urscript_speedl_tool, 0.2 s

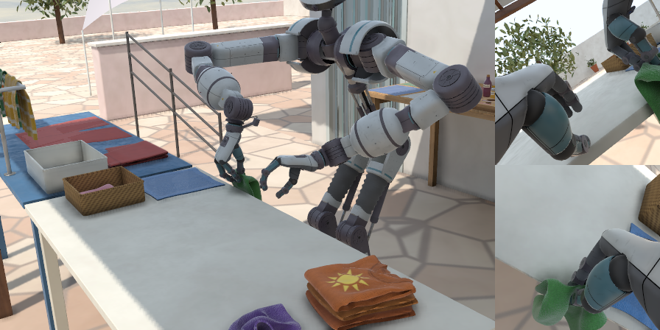R -73 692 2056, 29 94 17, -80 34 -49, 0, tips 17 42 154, 30 60 154, 8 64 155. L 49 689 1908, -58 79 -16, 77 61 21, 44, tips 21 -26 153, 29 -90 155, 6 -90 154. Base. Camera 747, -2 30 95, 100 5 0

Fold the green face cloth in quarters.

speedl(in_tool([-0.002, 0.098, -0.007, 0.26, 0.01, -0.01]), a=5) # right
rq_move(255) # right
set_thumb([0.000, 0.000, 0.000]) # right
set_index([0.000, 0.000, 0.000]) # right
set_middle([0.000, 0.000, 0.000]) # right
speedl(in_tool([0.000, 0.000, 0.000, 0.00, 0.00, 0.00]), a=5) # left
rq_move(160) # left
set_thumb([0.000, 0.000, 0.000]) # left
set_index([0.000, 0.000, 0.000]) # left
set_middle([0.000, 0.000, 0.000]) # left
set_base([0.000, 0.000, 0.00])
